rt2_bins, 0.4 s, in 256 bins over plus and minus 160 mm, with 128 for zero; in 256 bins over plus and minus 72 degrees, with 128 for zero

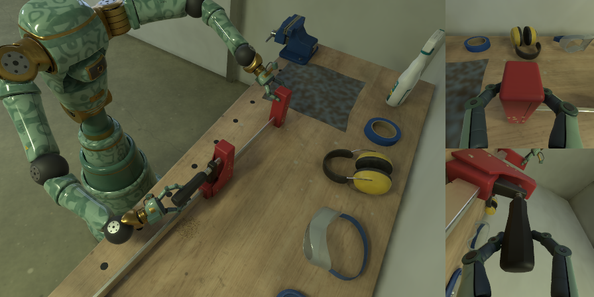R 556 -137 982, 46 86 21, -50 5 86, 27, tips 0 -21 96, 0 17 96. L 604 308 1009, 89 -10 -44, -12 -99 -1, 31, tips 0 22 96, 0 -20 96. Camera 820 -404 1614, -32 54 -78, 83 55 4

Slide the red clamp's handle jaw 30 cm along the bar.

0 122 69 128 131 128 122 217 128 128 128 128 128 128 127 128 134 128 128 128 205 128 129 128 128 127 129
